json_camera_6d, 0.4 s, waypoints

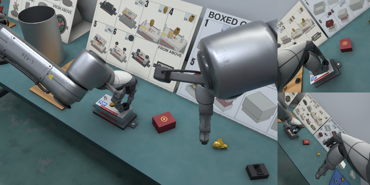R 128 38 551, 0 73 68, 28 -66 70, 104, tips 9 -10 133, 25 112 135, 7 113 135, -11 113 131. L -42 37 868, 0 72 69, -59 56 -59, 11, tips 15 -32 134, 17 -69 135, 7 -48 68, -11 -47 60. Base. Camera 688, -1 -73 -69
{"right": {"position": [0.128, 0.038, 0.551], "rotation": [-0.960, -0.191, 0.206, 0.281, -0.657, 0.700], "gripper": 0.104, "thumb": [0.009, -0.010, 0.133], "index": [0.025, 0.112, 0.135], "middle": [0.007, 0.113, 0.135], "ring": [-0.011, 0.113, 0.131]}, "left": {"position": [-0.042, 0.037, 0.868], "rotation": [0.810, 0.403, -0.425, -0.586, 0.560, -0.585], "gripper": 0.011, "thumb": [0.015, -0.032, 0.134], "index": [0.017, -0.069, 0.135], "middle": [0.007, -0.048, 0.068], "ring": [-0.011, -0.047, 0.060]}, "base": [0.000, 0.000, 0.000]}

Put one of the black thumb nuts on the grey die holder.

{"right": {"position": [0.128, 0.038, 0.551], "rotation": [-0.960, -0.191, 0.207, 0.281, -0.657, 0.699], "gripper": 0.104, "thumb": [0.009, -0.010, 0.133], "index": [0.025, 0.112, 0.135], "middle": [0.007, 0.113, 0.135], "ring": [-0.011, 0.113, 0.131]}, "left": {"position": [-0.049, 0.034, 0.873], "rotation": [0.811, 0.403, -0.425, -0.586, 0.560, -0.586], "gripper": 0.014, "thumb": [0.015, -0.031, 0.134], "index": [0.017, -0.072, 0.135], "middle": [0.007, -0.048, 0.068], "ring": [-0.011, -0.047, 0.060]}, "base": [0.000, 0.000, 0.000]}
